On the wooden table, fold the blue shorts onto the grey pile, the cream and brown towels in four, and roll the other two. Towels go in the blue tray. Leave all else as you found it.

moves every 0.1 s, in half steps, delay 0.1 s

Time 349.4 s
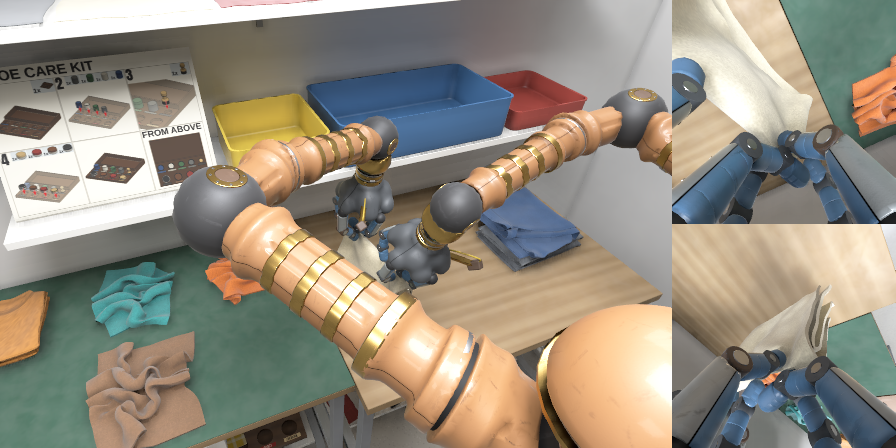C539 R537670413478591534417500445002t500490678i479500642m497511677r453500679e642590437 L515670446489599512423499436007t500504675i479500642m502478679r453500679e470579349

R539472517501474499500e564482511 L517472489501472499500
R539474517501474499500m503486492e568486509 L520472489501474499500e511482509
R541472519501474499500e569486508 L520472489501474499500e511480509
R542472517501474499500e569488505 L520472489501474499500e510486510
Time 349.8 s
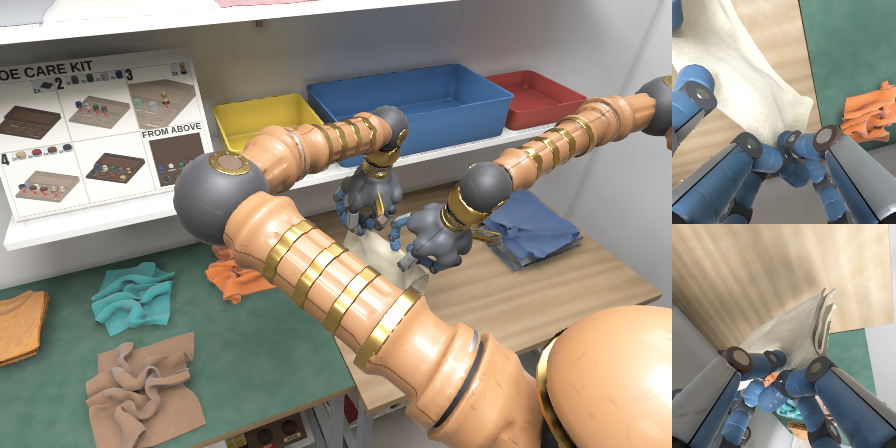C539 R545664418472591531430502429001t500490678i479500642m496511677r453500679e656585439 L518664443488599511439501421007t500504675i479500642m503478679r453500679e471575349

R539474517500474500500e568490504 L519472487501474499500e511486509
R538474519501474499500 L519474487500474500500
R541474519501474499500 L519474487500474500500
R541474519501474499500 L517474489501474499500
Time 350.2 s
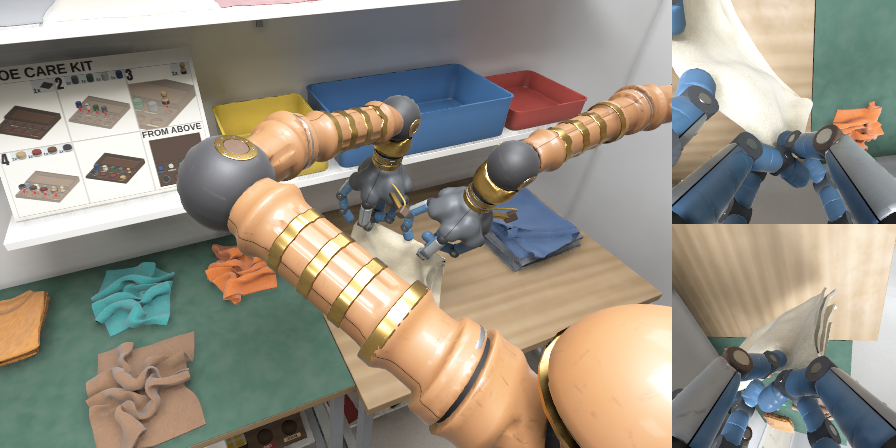C539 R553658422467591525446504416001t500491678i479500642m496512677r453500679e671581440 L522659441486599509456502410007t500504674i479500642m503478679r453500679e473570349

R539474517500474497500 L519472490501474499500
R538472516500472497500 L519472487501474499500e513482507
R539474517501472499500 L519474487501472499500
R539474517501474499500e560498489 L519474487501472499500e504506510
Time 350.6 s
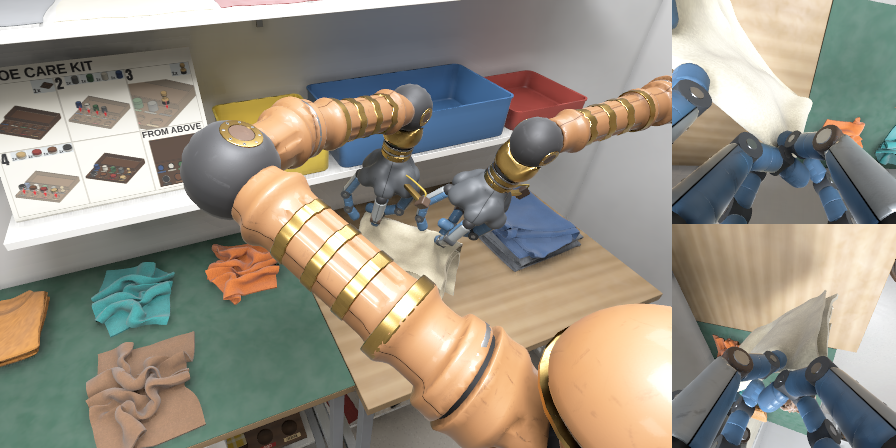C539 R562653426463591519465505406001t500491678i479500642m495512677r453500679e686580439 L525653439486599508476504403006t500504674i479500642m504478679r453500679e475566350

R535474519500474500500e554500489 L523472486501474499500e500520511
R529472522503472500500 L528474483501472499500e507508513
R529472522503472500500 L533474482503472500500e513494513
R531474520503472500500 L533472482503472500500e510506516
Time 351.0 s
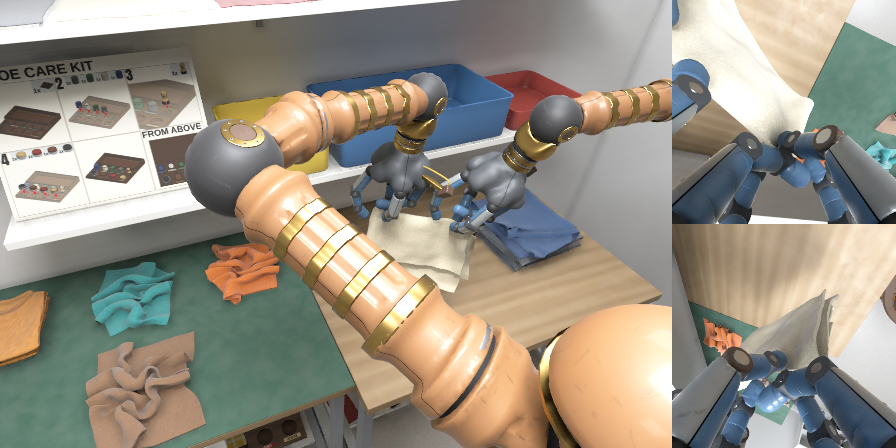C539 R569647431460591512486507401001t500491677i479500642m495512677r453500679e699579437 L531647436485599506498506400006t500503674i479500642m504478679r453500679e475566351

R529472522503472500500 L531472483503472500500e507518518
R529474522503472500500 L530474482501472501500e511506517
R528474520503472500500 L530474482501472501500e517488514
R529472522503474500500 L533472482503472500500
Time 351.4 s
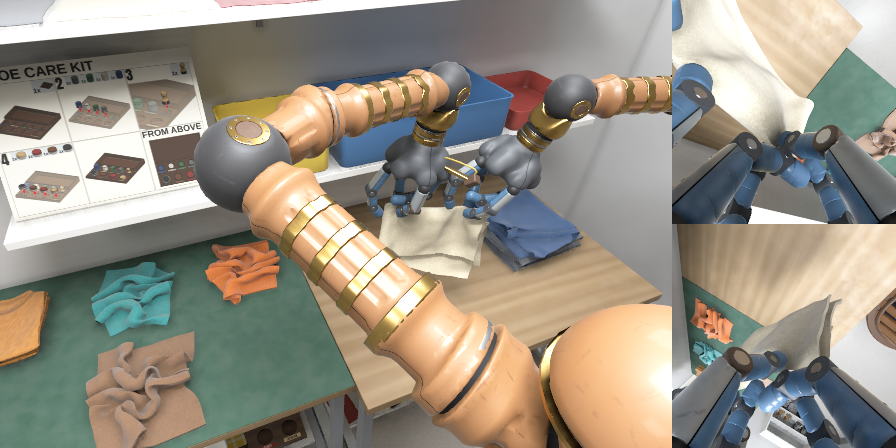C539 R575641436458591505508509401001t500491677i479500642m495512677r453500679e708581434 L538641432483598505520509402006t500503674i479500642m505478679r453500679e477566353

R528472520503472500500 L533472482503472500500
R528474520503472500500 L533472482503472500500
R528474520503472500500 L533474482501472499500e513500516
R525474520503474500500 L528476483501474499500m495514493e508518520
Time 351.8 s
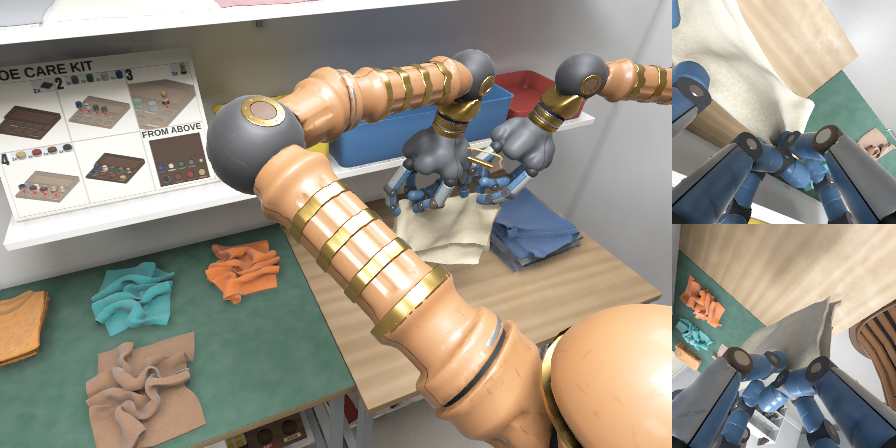C539 R582635441458590498529511405001t500491677i479500642m494512677r453500679e714585433 L545635429482598504541511409006t500503674i479500642m505478679r453500679e481561355

R514484511501484499500 L514484489501484499500e505516514
L503494494500496500500e503510509
hold
R499498496 L499500496
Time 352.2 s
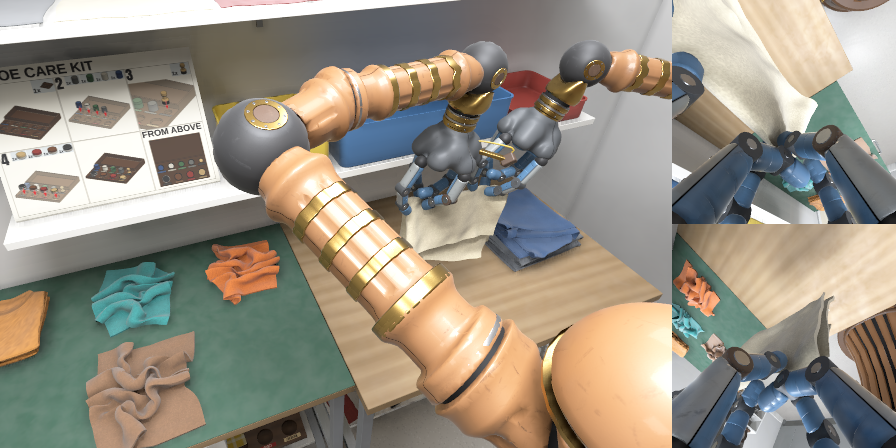C539 R585633443458591494539512409001t500491677i479500642m494512677r453500679e716586432 L548633427482598503549511414006t500503674i479500642m505478679r453500679e482563357

hold
hold
hold
R499498496 L499498496
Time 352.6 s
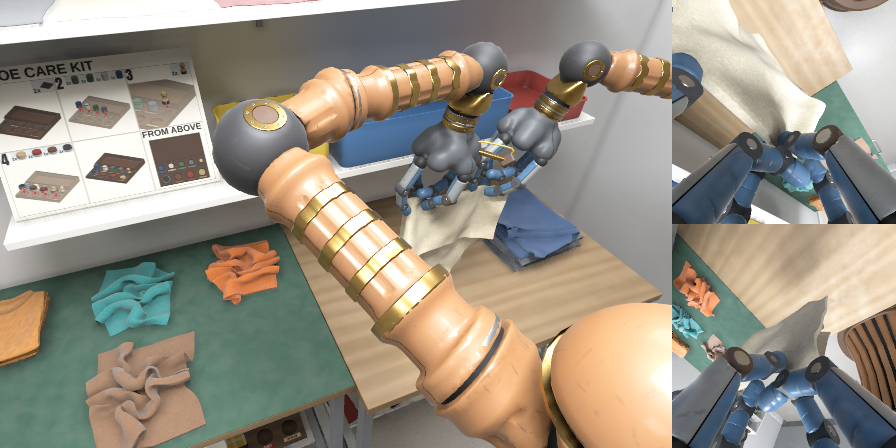C539 R585633443458591494539512409001t500491677i479500642m494512677r453500679e716586432 L548633427482598503549511414006t500503674i479500642m505478679r453500679e482563357

hold
hold
hold
hold
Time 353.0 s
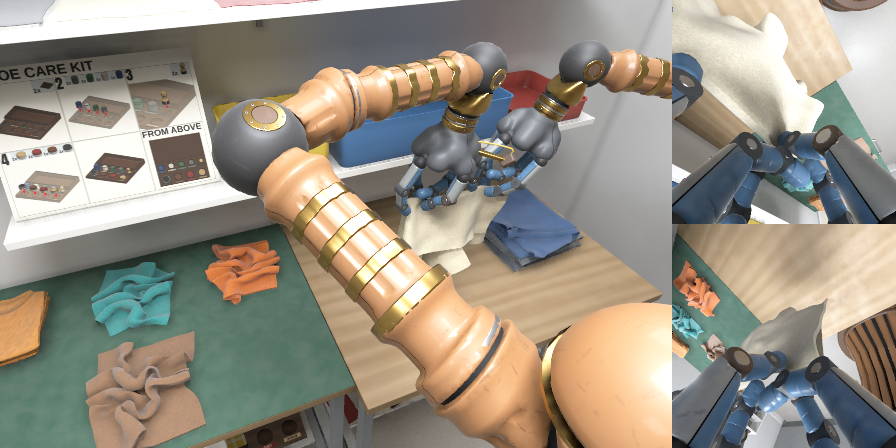C539 R585633443458591494538512408001t500491677i479500642m494512677r453500679e716586432 L548633427482598503549511413006t500503674i479500642m505478679r453500679e482563357

hold
hold
hold
hold
